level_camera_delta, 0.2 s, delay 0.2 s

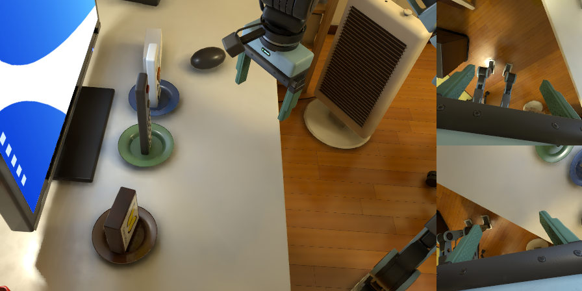R 124 538 527, -4 100 -2, -66 -2 75, 97. L 385 477 145, 0 100 0, -68 0 73, 110. Camera 764, 7 79 60, 100 -9 0

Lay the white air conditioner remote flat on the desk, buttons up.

R469526534491515525500 L500500500
